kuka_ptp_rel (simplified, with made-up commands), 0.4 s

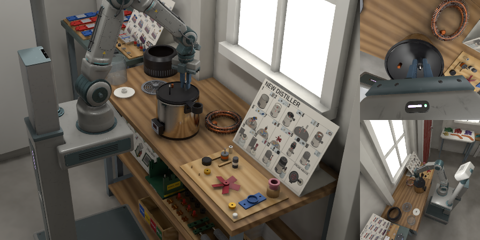R joints -7 15 -7 121 2 46 -36, 463 4 210, -1 -1 -100, 58 -82 0, 14. Torso joints 525. Base. Camera -460 -1819 1363, 37 75 -55, 90 -44 0

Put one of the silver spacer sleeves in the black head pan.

PTP_REL {A1 0.03, A2 0.05, A3 0.00, A4 0.00, A5 0.02, A6 -0.14, A7 -0.05}
GRIP(26.5)
